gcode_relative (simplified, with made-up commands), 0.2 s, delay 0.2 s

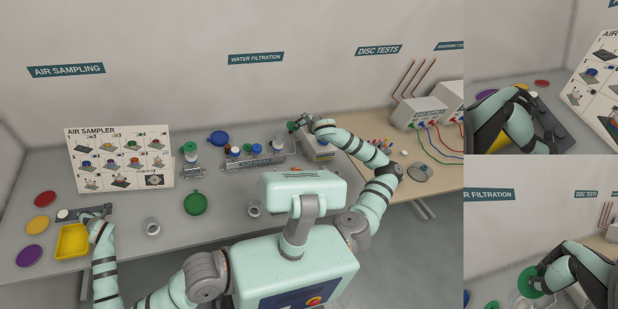R 583 -256 288, 53 47 -70, 67 -75 0, 4, tips 13 26 104, 14 48 105, 6 37 55. L 438 607 86, 74 -13 -66, -18 -98 -1, 31, tips 13 -10 91, 13 -70 92, 5 -37 62. Base. Camera -136 251 996, 63 -20 -75, -24 -97 6

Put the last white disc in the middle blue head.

T1 G91 G1 X0.0 Y0.0 Z0.0 A0.0 B0.0 C0.0 S0.0
T2 G91 G1 X-1.2 Y44.5 Z-9.1 A0.2 B-0.1 C4.4 S31.0
